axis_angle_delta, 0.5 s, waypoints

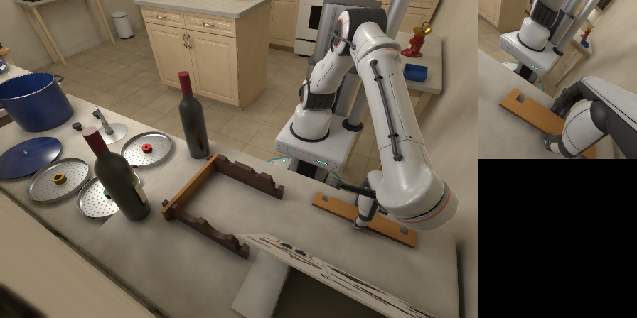R 460 272 21, 0 -1 -100, -100 0 0, 48, tips 21 31 177, 34 100 179, 9 100 178, -14 57 93, -30 55 84. Base. Camera 916 182 595, -58 -38 -72, -52 85 -3

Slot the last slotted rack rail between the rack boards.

position: 0.1 0.0 -0.4; rotation: 0.11 -0.94 0.33 0.3; gripper: 3.0; thumb: 0.1 1.5 -0.3; index: -0.1 -0.8 -0.2; middle: -0.1 -0.7 -0.2; ring: 0.0 0.0 -0.4; little: 0.0 0.1 -0.4
base: 0.0 0.0 0.0
